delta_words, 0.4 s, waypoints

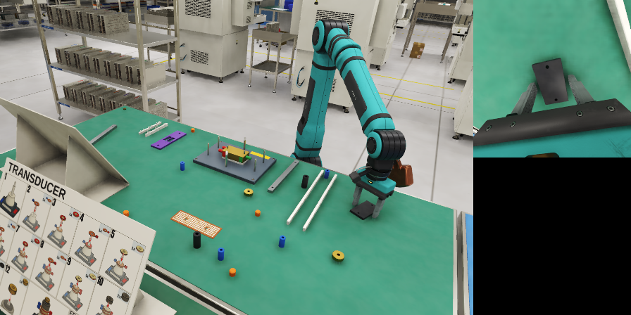R 445 645 833, -1 100 -1, -60 0 80, 63. Camera 1460, 3 50 86, 100 -6 0

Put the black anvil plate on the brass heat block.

R up 6 tipaway 0 close 23
